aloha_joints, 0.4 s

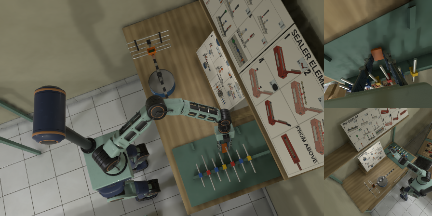R joints -23 64 -45 72 23 58 84, 628 -108 43, -6 -34 -94, 99 -15 -1, 35. Torso joints 388. Base. Camera 370 -372 1782, 0 33 -94, 94 -32 -11
[-0.399, 1.113, -0.780, 1.257, 0.399, 1.011, 1.461, 0.25, 0.388, 0.000, 0.000, 0.000]

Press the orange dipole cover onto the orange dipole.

[-0.416, 1.096, -0.787, 1.259, 0.392, 1.032, 1.471, 0.00, 0.388, 0.000, 0.000, 0.000]
